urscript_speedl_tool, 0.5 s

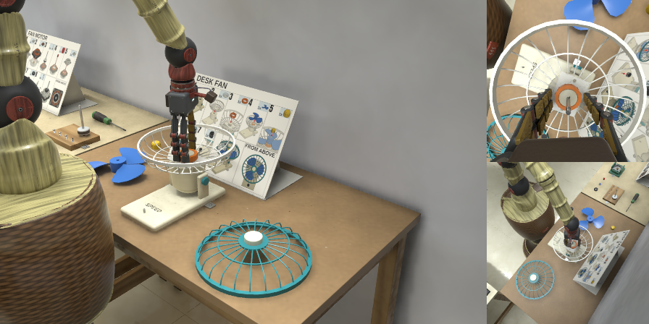R -161 627 1325, 0 100 0, 29 0 96, 69. Camera 779, 0 45 89, 100 0 0

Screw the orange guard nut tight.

speedl(in_tool([-0.002, 0.001, -0.001, 0.01, 0.00, -0.18]), a=5)
rq_move(168)
